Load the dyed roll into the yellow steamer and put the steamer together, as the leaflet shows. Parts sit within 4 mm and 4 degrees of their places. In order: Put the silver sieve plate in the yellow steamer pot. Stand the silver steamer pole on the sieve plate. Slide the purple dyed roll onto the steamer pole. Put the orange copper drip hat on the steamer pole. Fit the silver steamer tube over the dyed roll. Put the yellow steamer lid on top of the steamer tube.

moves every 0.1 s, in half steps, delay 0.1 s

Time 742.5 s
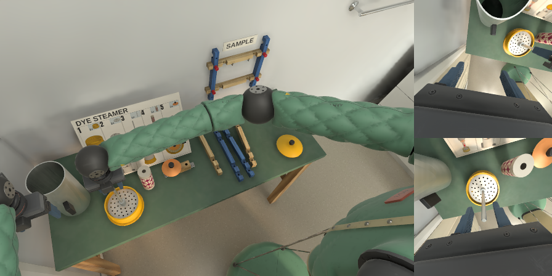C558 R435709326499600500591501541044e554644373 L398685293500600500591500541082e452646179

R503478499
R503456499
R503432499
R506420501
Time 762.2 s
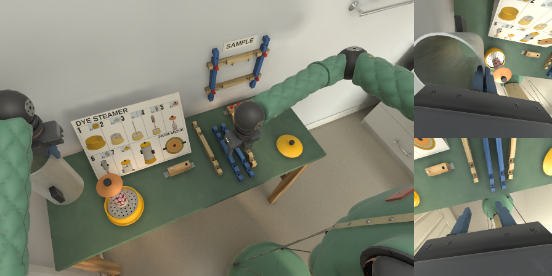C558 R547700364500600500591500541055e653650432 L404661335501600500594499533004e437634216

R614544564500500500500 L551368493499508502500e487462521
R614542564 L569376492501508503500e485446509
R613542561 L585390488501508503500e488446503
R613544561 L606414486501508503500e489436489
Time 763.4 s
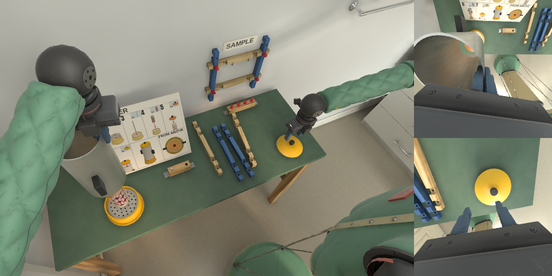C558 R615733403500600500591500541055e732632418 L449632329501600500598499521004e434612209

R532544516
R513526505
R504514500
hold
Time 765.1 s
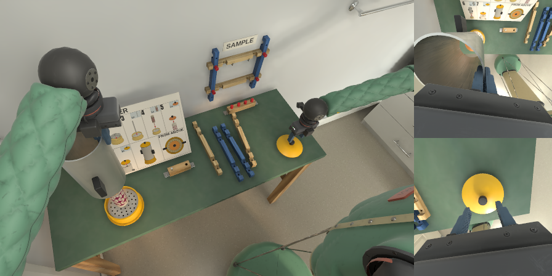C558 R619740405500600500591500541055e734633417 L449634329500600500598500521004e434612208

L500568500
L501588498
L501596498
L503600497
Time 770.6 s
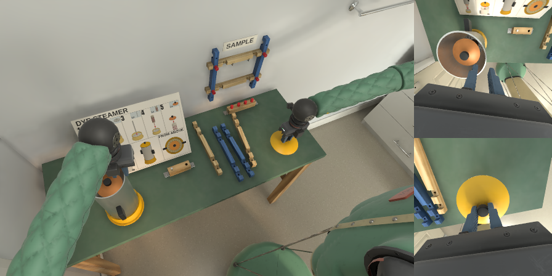C558 R600731397500600500591500541023e715641424 L445677327499600500597501523024e438623199

R394428453 L410504431500490500500
R397432450 L404514424500488500500
R394430448 L398518422500488500500
R394432453 L402518424500488500500e512478462
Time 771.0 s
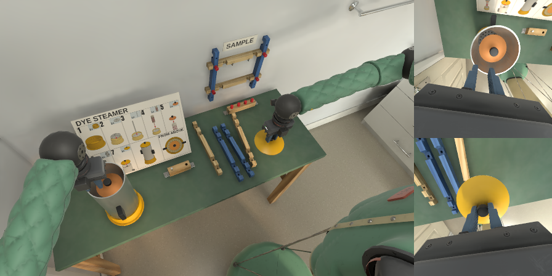C558 R574714386500600500591500541023e691645431 L422680311500600500595500531024e441617185

R394434453 L405516427502488501500e510476465
R392436452 L409514433501488503500
R394438453 L426514445499490502500
R392436452 L448508458
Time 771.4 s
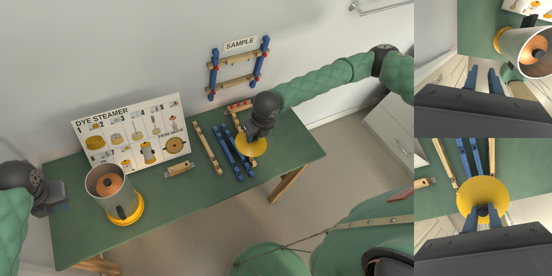C558 R550701376501600500591500541023e663647433 L403684297500600500592500539024e444612177

R390436451 L468504473500496500500
R391438449 L485498485
R391440449 L494496493
R389442449
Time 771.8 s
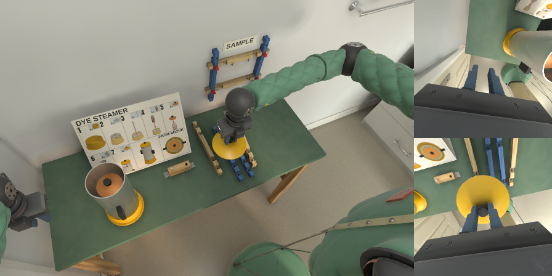C558 R526689365501600500591500541023e634645431 L397685293500600500591500541024e444611176

R389444449 L504496500
R387446450
R390452451
R386452447
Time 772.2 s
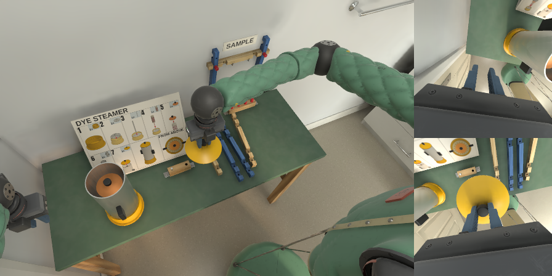C558 R501678355501600500591499541023e607640423 L397686293500600500591500541024e444611176

R384458446
R382466445e381480428
R383476448e388484422
R382488445e389484414
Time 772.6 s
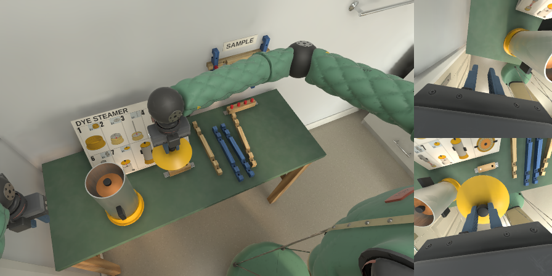C558 R475672344501600499591499541023e582634409 L397685293500600500591500541024e444611176

R387500450e397488410
R392504452
R405506457
R431502468
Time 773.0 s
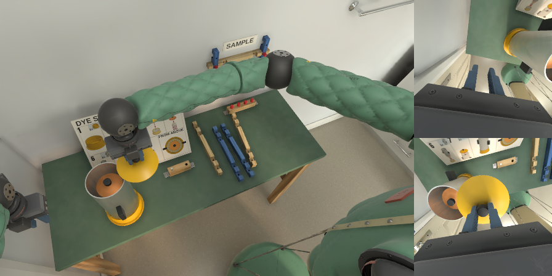C558 R451673333501600500591499541023e563630393 L397686293500600500591500541024e444611176

R458502482
R479500493501500503500
R492498499
hold
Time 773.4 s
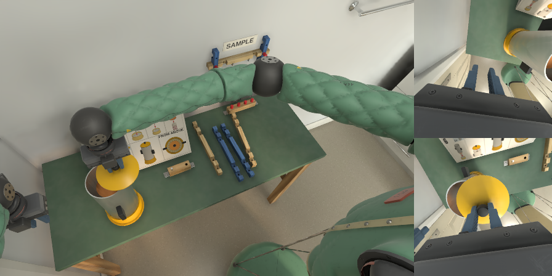C558 R444674331500600500591500541023e558629388 L397685293500600500591500541024e444611176

hold
hold
hold
hold
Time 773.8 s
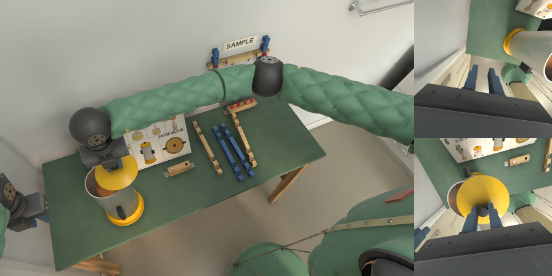C558 R444674330500600500591500541023e558629387 L397685293500600500591500541024e444611176

R505496498
R507494499 L506494501
R506494501
hold
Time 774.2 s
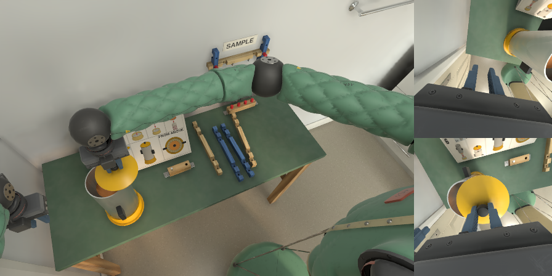C558 R444674330500600500591500541023e558629388 L398685293500600500591500541024e444611176

hold
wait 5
R504496500
R501496498
R488498493
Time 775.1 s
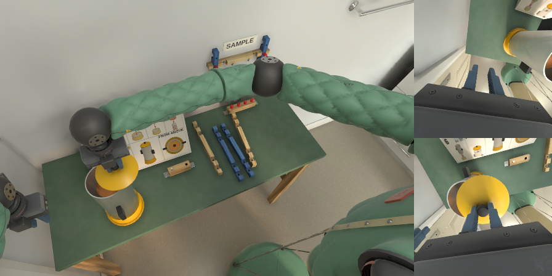C558 R444674331500600500591500541023e558629388 L398685293500600500591500541024e444611176

R476498485
R470498483
R470500483
R474504485
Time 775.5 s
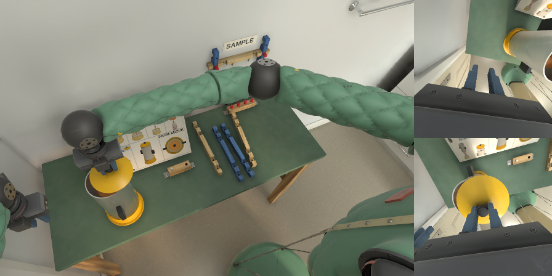C558 R438674328500600500591500541023e553627381 L398685293500600500591500541024e444611176

R481510490
R492514494e481512464
R501514498e487516470
R504514500
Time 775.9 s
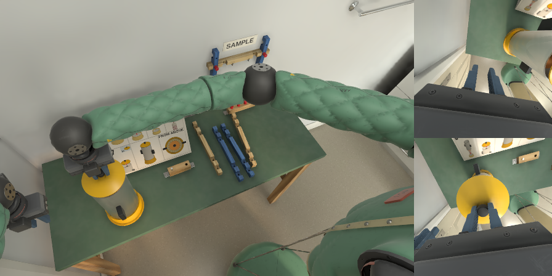C558 R434678326500600500591500541023e551629378 L398685293500600500591500541024e444611176

R504512500
R503510499
R503506499
hold
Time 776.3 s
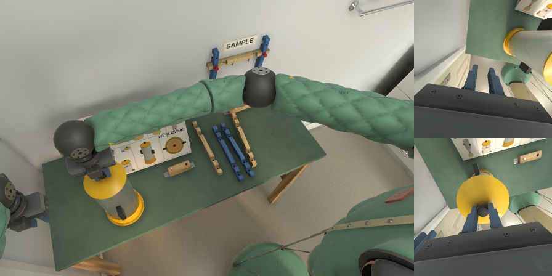C558 R434681326500600500591500541023e551630377 L398685293500600500591500541024e444611176

hold
R504498500500500500523
hold
hold
hold
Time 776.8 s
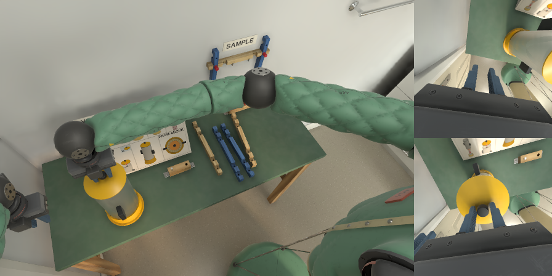C558 R434681326500600500591500541046e552631377 L398685293500600500591500541024e444611176

hold
R503482499
R503464497
R511444494
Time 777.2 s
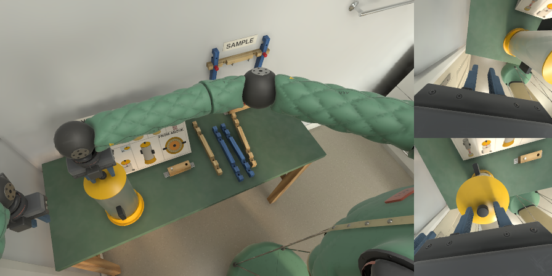C558 R434679326500600500591500541046e551629378 L398685293500600500591500541024e444611176

R521430487
R539436475
R556452461
R571470452e506478518
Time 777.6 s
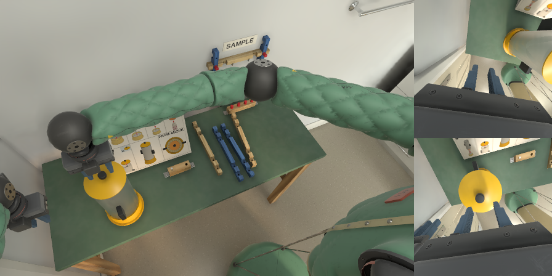C558 R440667322500600500591500541046e553625382 L398685293500600500591500541024e444611176

R575480445e505480515
R564488456
R547492466
R528496481
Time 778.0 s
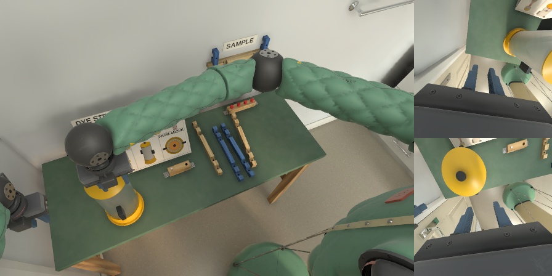C558 R454664311500600500591500541046e556622387 L398685293500600500591500541024e444611176

R512498492
R505498498
hold
hold
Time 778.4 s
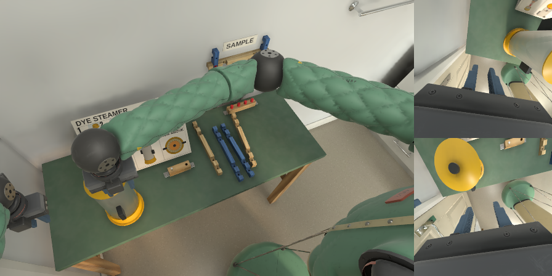C558 R455664311500600500591500541046e556622387 L398685293500600500591500541024e444611176

hold
hold
hold
hold
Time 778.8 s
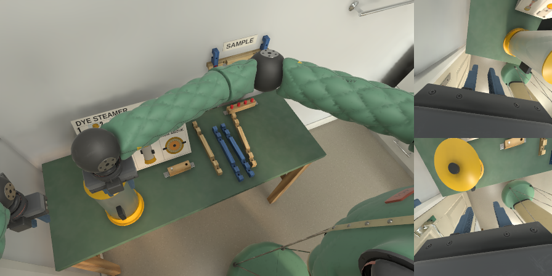C558 R455664311500600500591500541046e556622387 L398685293500600500591500541024e444611176

hold
hold
hold
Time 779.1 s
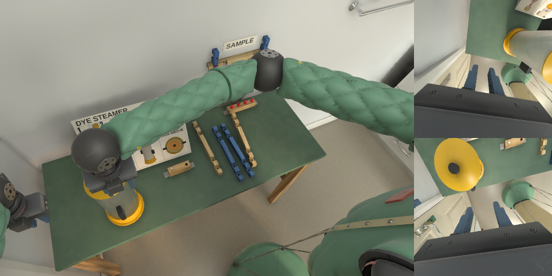C558 R455664311500600500591500541046e556623387 L398685293500600500591500541024e444611176

R504496500
done
